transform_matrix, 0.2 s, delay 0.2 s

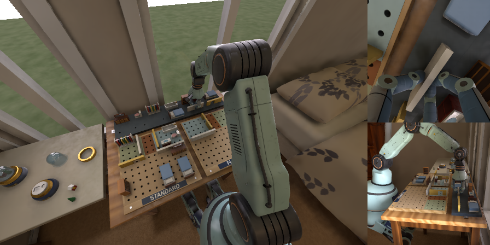R 531 -144 28, 0 0 -100, 100 -6 0, 4, tips 0 -14 145, 5 6 143, -5 6 144. Base. Camera 48 177 602, 54 -27 -80, -44 -90 0
matrix: 0.065 0.998 0.001 0.531 0.998 -0.065 0.001 -0.144 0.001 0.001 -1.000 0.028; gripper: 0.004; thumb: 0.000 -0.014 0.145; index: 0.005 0.006 0.143; middle: -0.005 0.006 0.144
base: 0.000 0.000 0.000

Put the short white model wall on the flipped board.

matrix: 0.056 0.998 0.001 0.529 0.998 -0.056 0.001 -0.145 0.001 0.001 -1.000 0.050; gripper: 0.030; thumb: 0.000 0.016 0.125; index: -0.024 -0.013 0.115; middle: 0.023 -0.013 0.115
